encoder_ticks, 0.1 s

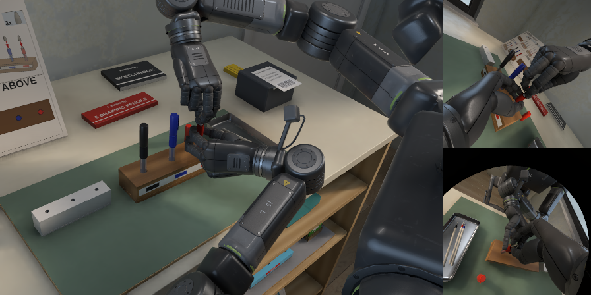R joints 108 34 -87 75 131 -108 -100, 480 -167 932, 0 -1 -100, -87 49 0, 2, tips 15 38 123, 24 55 125, 6 54 125, -10 43 55, -22 42 51. L joints 53 -13 -80 98 -42 -108 152, 474 -164 893, 85 -49 -21, -50 -87 0, 9, tips 15 -35 125, 24 -59 125, 6 -59 125, -10 -43 56, -22 -42 51. Torso joints 174. Base. Camera 136 432 1376, 35 -72 -60, -85 -51 12
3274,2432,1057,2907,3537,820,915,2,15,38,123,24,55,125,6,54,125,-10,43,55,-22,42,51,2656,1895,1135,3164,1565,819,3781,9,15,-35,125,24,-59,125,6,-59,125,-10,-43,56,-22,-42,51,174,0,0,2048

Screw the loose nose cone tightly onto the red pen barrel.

3271,2432,1058,2902,3536,825,920,0,16,48,120,23,49,123,6,51,123,-10,43,56,-21,41,51,2656,1896,1135,3165,1565,819,3781,0,17,-55,117,22,-50,122,5,-50,121,-10,-43,56,-22,-42,51,174,0,0,2048
